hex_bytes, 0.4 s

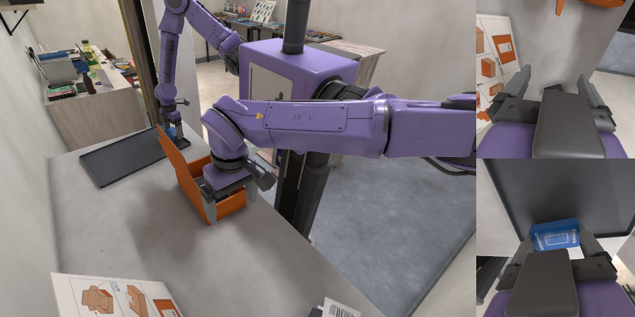R -308 620 965, 0 100 0, -76 0 65, 82. L -14 412 343, 1 100 -1, 82 0 57, 94. Base. Camera 1465, 0 63 78, 100 0 0

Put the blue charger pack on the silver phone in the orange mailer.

8FA6175B68117FF346277800800800800800800005800800800
